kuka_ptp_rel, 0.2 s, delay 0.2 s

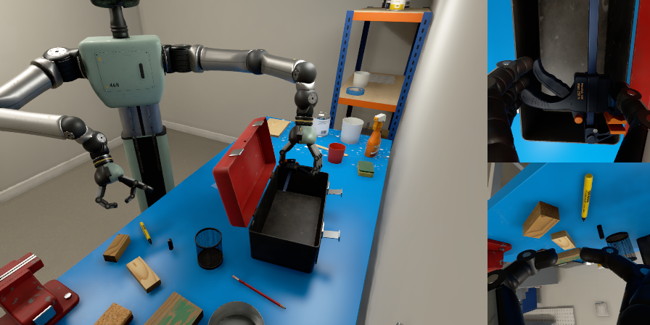R joints 72 39 -91 116 -51 -46 42, 560 -54 111, 58 25 -78, -29 95 9, 23, tips 0 -21 129, 23 102 129, 0 19 130, -23 103 129. L joints 92 59 -89 53 -75 10 136, 652 547 208, 32 -16 -94, -62 -78 -8, 100, tips 0 63 145, 23 -48 147, 0 -55 147, -23 -60 146. Torso joints 818. Camera 1376 138 714, -82 24 -51, 28 96 0

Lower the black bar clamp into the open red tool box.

R: PTP_REL {A1 0.00, A2 0.02, A3 0.00, A4 0.07, A5 -0.04, A6 -0.05, A7 0.05}
R: GRIP(22.8)
L: PTP_REL {A1 -1.27, A2 -0.12, A3 0.21, A4 -0.53, A5 0.83, A6 0.10, A7 0.14}
L: GRIP(84.3)
